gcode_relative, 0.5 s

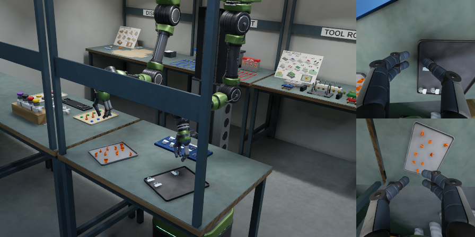R 564 -260 1048, 0 0 -100, -10 100 0, 26, tips 0 -22 145, 12 21 147, -12 21 147. L 430 171 894, 2 -10 -100, 40 91 -8, 26, tips 0 22 145, 12 -21 147, -12 -21 147. Base. Camera 1707 1077 1727, -75 -55 -37, -60 80 4

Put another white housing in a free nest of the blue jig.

T1 G91 G1 X0.0 Y0.0 Z0.0 A0.0 B0.0 C0.0 S26.2
T2 G91 G1 X25.9 Y12.1 Z-29.4 A1.9 B1.9 C-7.6 S25.2
